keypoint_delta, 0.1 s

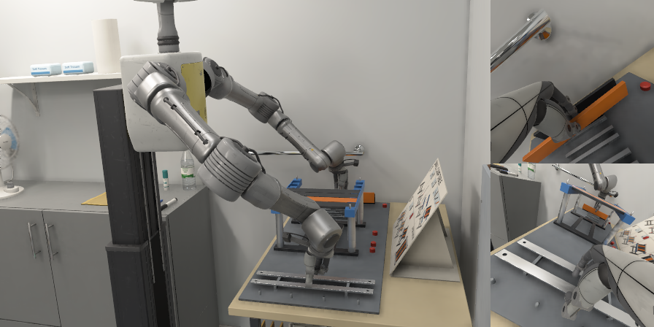R 140 649 1270, -20 98 6, 30 0 95, 18, tips 16 26 122, 17 75 124, 7 47 81, -11 44 71. L 370 622 1987, 1 100 3, -31 3 -95, 3, tips 17 -40 134, 25 -59 135, 7 -59 135, -11 -58 132. Base. Camera 687, -1 23 97, 100 6 0

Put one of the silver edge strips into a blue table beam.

R500500500498500495501500504t500500500i500500500m500500500r500500500 L492463472499500496496502487t501481493i498510496m500505498r500503498 B500500500
